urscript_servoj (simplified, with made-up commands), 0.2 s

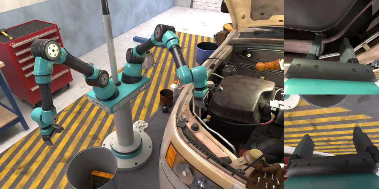R joints 75 17 127 0 19 -106, 74 -660 823, 7 6 -100, 51 -86 -1, 94. L joints -29 54 72 -31 56 50, 751 -39 1016, 24 3 -97, 11 -99 0, 44. Camera 1102 -977 1802, -53 61 -60, 78 63 -4
right: servoj([1.3155, 0.2983, 2.2144, -0.0069, 0.3273, -1.8584])
right: rq_move(1)
left: servoj([-0.4980, 0.9352, 1.2616, -0.5488, 0.9723, 0.8812])
left: rq_move(136)

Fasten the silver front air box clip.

left: servoj([-0.4954, 0.8778, 1.3283, -0.5317, 0.9733, 0.8650])
